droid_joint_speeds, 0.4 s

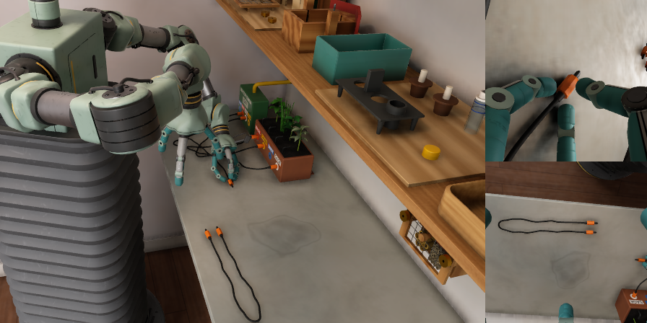R joints 107 35 -96 125 -109 103 146, 386 -122 1150, 0 0 -100, 0 100 0, 142, tips 0 -82 147, 71 41 147, -71 41 147. L joints 61 59 -117 82 -2 29 -140, 445 288 821, 32 -70 -64, 27 -58 77, 23, tips 0 19 146, 17 -10 147, -17 -10 147. Torso joints 490. Base. Camera 582 -1016 1765, -6 83 -56, 99 12 7

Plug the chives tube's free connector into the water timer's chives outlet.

[0.00, 0.00, 0.00, -0.01, 0.00, 0.00, -0.01, 0.00, 0.000, 0.000, 0.000, 0.000, 0.000, 0.000, 0.000, 0.000, 0.000, -0.01, -0.01, 0.00, -0.02, 0.00, 0.02, 0.00, 0.83, 0.000, 0.000, 0.000, 0.000, 0.000, 0.000, 0.000, 0.000, 0.000, 0.000, 0.000, 0.000, 0.000]
